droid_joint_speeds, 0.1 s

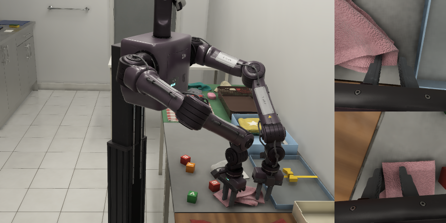R joints 79 15 -117 84 -58 -4 95, 425 -49 826, -7 3 -100, -90 43 7, 30. L joints 82 3 -127 57 -53 18 -88, 530 51 827, -8 -6 -99, 85 52 -10, 28. Torso joints 826. Base. Camera 873 -1307 1705, -48 80 -37, 85 52 4

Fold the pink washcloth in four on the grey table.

[-0.03, -0.01, -0.01, -0.03, 0.02, -0.01, -0.02, 0.73, -0.04, -0.06, -0.02, -0.09, 0.01, 0.02, -0.01, 0.75, 0.000, 0.000, 0.000, 0.00]
